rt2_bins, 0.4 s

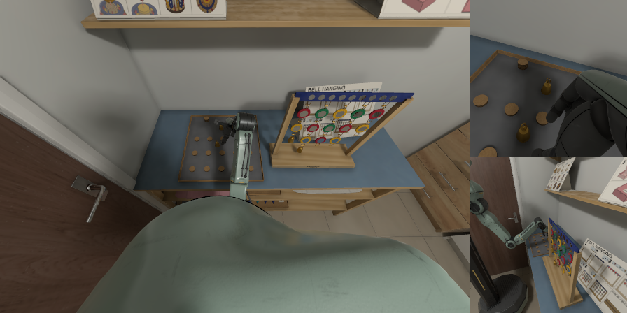R 623 -141 900, 5 40 -92, 90 -41 -13, 27, tips 19 24 148, 20 89 150, 8 52 89, -13 48 79. Base. Camera 96 -23 1549, 51 -18 -84, -33 -94 0

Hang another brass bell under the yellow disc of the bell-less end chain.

0 135 134 135 142 119 184 194 128 128 128 128 128 128 128 128 128 128 128 128 128 128 128
